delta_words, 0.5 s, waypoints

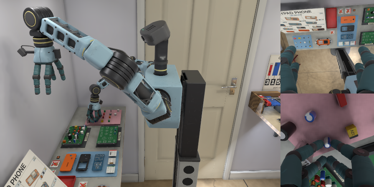R -329 789 1313, -9 98 -18, 91 0 -41, 11, tips 18 -13 131, 19 14 132, -19 6 132, -19 -8 131. L -318 279 718, 0 100 0, 5 0 100, 112, tips 19 66 131, 19 -66 131, -19 -66 131, -19 66 131. Base. Camera 813, 0 41 91, 100 0 0

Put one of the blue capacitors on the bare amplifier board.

R up 1 close 11t500508497i500486495m500489494r500510495 L right 0 tipaway 0 B500500500
